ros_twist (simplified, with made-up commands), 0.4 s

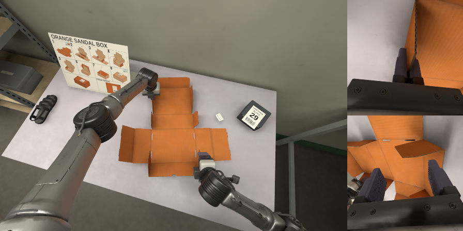R 250 -121 159, 44 1 -90, -90 -2 -44, 74. L 631 120 47, -3 0 -100, 3 -100 0, 1. Base. Head 0 69. Camera 216 0 804, 36 0 -93, 0 -100 0

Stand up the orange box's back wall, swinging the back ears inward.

right_twist: {linear: {x: 0.000, y: 0.000, z: 0.000}, angular: {x: 0.00, y: 0.00, z: 0.00}}
right_gripper: {position: 0.074}
left_twist: {linear: {x: 0.004, y: -0.001, z: 0.000}, angular: {x: 0.00, y: -0.01, z: -0.02}}
left_gripper: {position: 0.000}
cmd_vel: {linear: {x: 0.000, y: 0.000}, angular: {z: 0.000}}
head: {pan: 0.00, tilt: 0.00}
